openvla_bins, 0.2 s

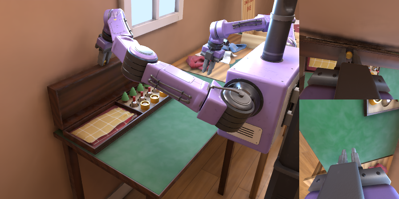R 277 -139 1320, -14 79 59, -78 -46 42, 17. L -201 -169 1192, -32 66 67, 61 -40 69, 22. Base. Camera 692, 0 -86 -51

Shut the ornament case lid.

128 128 128 128 128 128 46 129 129 127 129 128 129 42 128 128 128
